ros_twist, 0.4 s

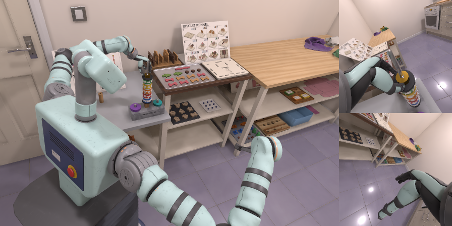R 430 -498 268, 0 0 -100, 100 0 0, 81, tips 13 -10 103, 18 89 104, 3 90 105. L 580 209 289, -10 -36 -93, -95 31 -2, 13, tips 13 -21 104, 13 -56 105, 5 -37 59. Base. Camera -212 -526 942, 62 43 -65, 62 -78 8

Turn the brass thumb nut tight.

right_twist: {linear: {x: 0.001, y: 0.001, z: 0.000}, angular: {x: 0.00, y: 0.00, z: 0.00}}
right_gripper: {position: 0.081}
right_thumb: {thumb_x: 0.000, thumb_y: 0.000, thumb_z: 0.000}
right_index: {index_x: 0.000, index_y: 0.000, index_z: 0.000}
right_middle: {middle_x: 0.000, middle_y: 0.000, middle_z: 0.000}
left_twist: {linear: {x: 0.005, y: -0.002, z: -0.001}, angular: {x: 0.00, y: 0.01, z: -1.73}}
left_gripper: {position: 0.008}
left_thumb: {thumb_x: -0.001, thumb_y: 0.013, thumb_z: 0.002}
left_index: {index_x: 0.000, index_y: -0.008, index_z: 0.001}
left_middle: {middle_x: 0.000, middle_y: 0.000, middle_z: -0.007}
cmd_vel: {linear: {x: 0.000, y: 0.000}, angular: {z: 0.000}}
